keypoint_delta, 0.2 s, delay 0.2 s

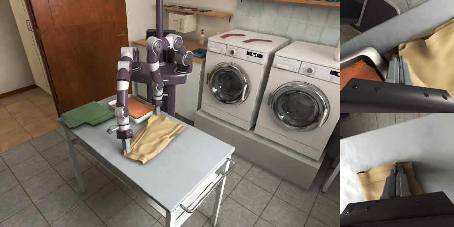R -235 901 1013, 13 89 -43, -76 37 54, 6. L -74 895 1416, 0 100 0, 24 0 -97, 3. Base. Camera 1727, 1 54 84, 100 -2 0

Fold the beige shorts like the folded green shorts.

R498501503518491487482509513 L501501494507499483498499520 B500500500
